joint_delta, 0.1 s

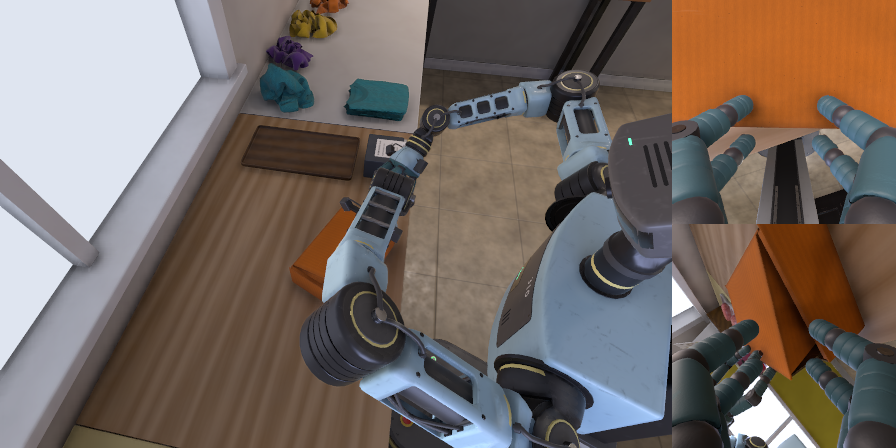R joints 109 75 -120 112 -37 45 -47, 454 -164 132, 14 81 -57, -51 -44 -74, 38, tips 19 -27 131, 19 27 131, -19 27 131, -19 -27 131. L joints 122 14 -113 104 -68 70 -11, 413 -8 136, 11 0 -99, -5 -100 0, 49, tips 19 33 131, 19 -32 131, -19 -33 131, -19 33 131. Torso joints 681. Base. Camera 254 394 846, 30 -49 -82, -85 -52 -1

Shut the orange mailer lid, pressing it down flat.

R553640517534391571579501i500500501m500499500r500500499 L483496479527471467530501t499500500i500498500m500500500r500501500 B500500500
